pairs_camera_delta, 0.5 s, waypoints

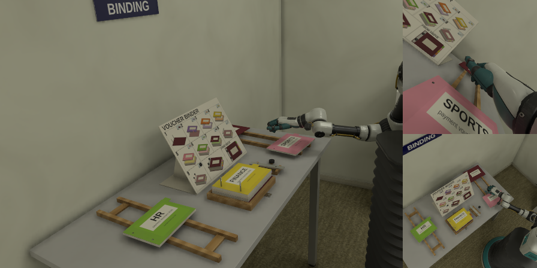R 356 11 1677, -44 73 52, -80 -58 13, 0, tips 64 96 80, 23 64 94, 5 65 99, -12 61 94, -30 55 81. Base. Camera 696, -9 -93 -36

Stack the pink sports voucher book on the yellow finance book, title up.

position x=-3 y=+22 z=+10 rotation rx=+0.6 ry=-1.3 rz=-1.7 thumb thumb_x=+1 thumb_y=+0 thumb_z=+0 index index_x=+0 index_y=+0 index_z=+1 middle middle_x=+0 middle_y=+0 middle_z=+0 ring ring_x=+0 ring_y=+0 ring_z=+0 little little_x=+0 little_y=+0 little_z=+1
